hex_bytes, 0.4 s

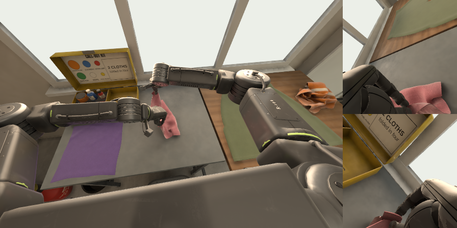R -85 447 439, -1 100 0, -37 -1 93, 0, tips 13 32 103, 14 46 104, 5 38 54, -9 35 49, -18 34 44. L -47 461 256, 0 100 0, -74 0 -68, 0, tips 13 -32 105, 15 -44 106, 5 -37 54, -9 -35 48, -18 -35 44. Base. Head -9 56. Camera 595, 0 83 55, 100 0 0

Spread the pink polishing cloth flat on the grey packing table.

4096DE6157F97F48B8FFF800800800800800800800800800800800800800800800AA548F5F380E7EF86FFFF800800800800800800800800800800800800800800800800800800800800
